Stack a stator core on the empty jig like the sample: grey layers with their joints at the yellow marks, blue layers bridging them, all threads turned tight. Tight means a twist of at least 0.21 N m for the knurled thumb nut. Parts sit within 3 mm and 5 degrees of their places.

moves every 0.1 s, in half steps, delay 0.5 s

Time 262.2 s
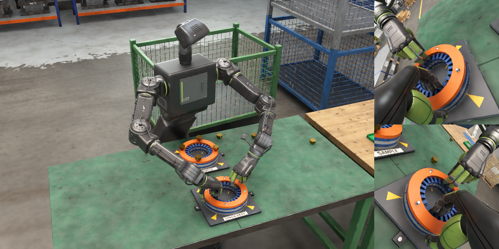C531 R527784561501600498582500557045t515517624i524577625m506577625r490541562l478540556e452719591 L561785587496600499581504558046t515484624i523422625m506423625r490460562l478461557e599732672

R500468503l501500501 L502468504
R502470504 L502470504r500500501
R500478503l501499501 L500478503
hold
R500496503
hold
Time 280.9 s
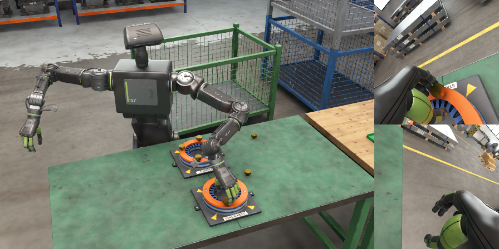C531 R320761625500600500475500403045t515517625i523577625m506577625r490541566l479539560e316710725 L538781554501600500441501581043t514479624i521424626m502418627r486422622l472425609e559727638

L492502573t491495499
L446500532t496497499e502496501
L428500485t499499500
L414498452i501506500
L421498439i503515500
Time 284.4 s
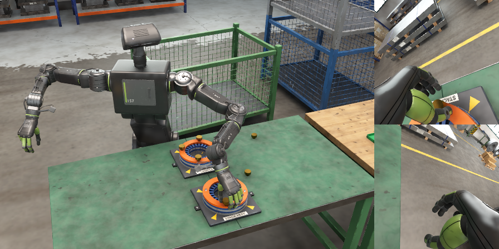C531 R318762625501600500475500403045t515517625i523577625m506577625r490541566l479539560e316710725 L547781553500600500443500582041t522484625i521428625m504428625r488428622l472425609e565726645

L467498456i501514499m502509498
L524496478t500498500m502501499r502502499l500503500
L555494513t501492499m501500500r500502499
L542496537t501484496i500505499m501503499r500502500
L523498528t500501500i500498501m500505500r500504500
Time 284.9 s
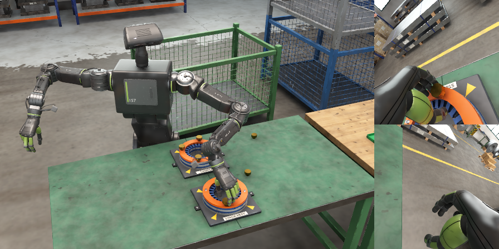C531 R320761625500600500475500403045t515517625i523577625m506577625r490541566l479539560e316710725 L540782556502600500440501580045t515478624i520418626m501419627r488427622l472425609e562727642

Li500497501m500504500r500504500
Lt498507501
Lt499498500i499502499m500505500r500505500l500505500
Lr500510500
Lt500496500i500501500m500505500r500504500l500505500
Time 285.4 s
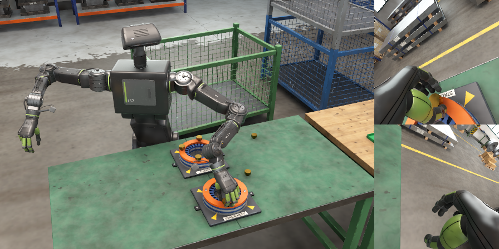C531 R318761625500600500475500403045t515517625i523577625m506577625r490541566l479539560e316710725 L542781553500600500443500582026t516471623i521433625m504426625r487425621l472427609e562727642

Lt500497500m500499500r500505500l500506500
Lt501494499i500504499m500502499r500501500l500502500
Lt502479493i499512496m500507497
Lt504467486i499519494m500512496
Lt504467486i499519494
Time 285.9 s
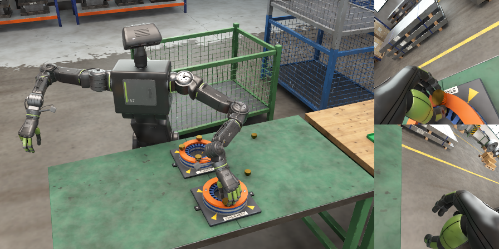C531 R318761625500600500475500403045t515517625i523577625m506577625r490541566l479539560e316710725 L543781554500600500443500582027t515473624i521430625m504432626r487436621l472432609e563727643

Lt504470487l500501500
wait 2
L502496501500516500500
L502498501500532500500
L502498501500538500500t503469486i500521494m501511496
L500498500500540500500t502465484i500523493m501511496
L500498500500540500500
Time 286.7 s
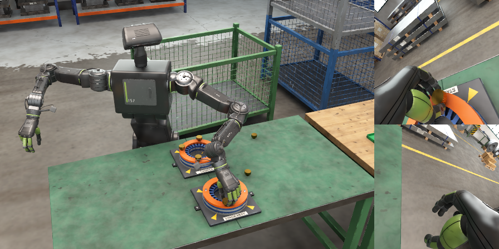C531 R318761625500600500475500403045t515517625i523577625m506577625r490541566l479539560e316710725 L543782554500600500443500582023t515470623i520430625m503434625r487437621l472435609e563727643

L499498502500538500500
L499498502502538501500t501466484
L497498500502540501500
L497498500500540500500
L497498500500538500500e503490503
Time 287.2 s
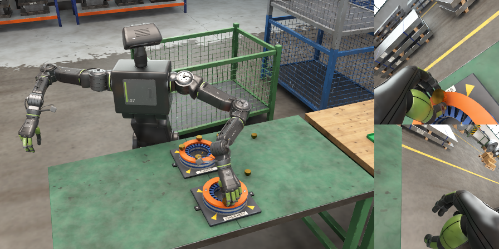C531 R319761625500600500475500403045t515517625i523577625m506577625r490541566l479539560e316710725 L544781554501600500470500595022t517470624i520430625m503434625r487437621l472436609e566725648

L497498500500538500500t500466484
L497500500500540500500
L496500502501540498500
L496500502503540500500
L496500502503540500500
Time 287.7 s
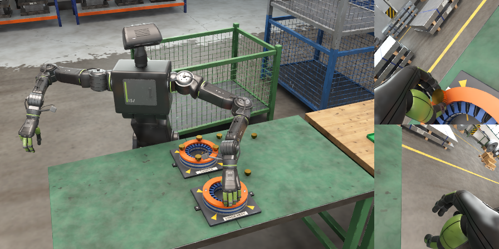C531 R319761625500600500475500403045t515517625i523577625m506577625r490541566l479539560e316710725 L544781554500600500507500600022t517469624i520430625m503434625r487437621l472436609e568723650

L495500503501538498500t498466484
L495500503500530500500
L495500503502520501500
L495500503503516500500
L495500503503516500500
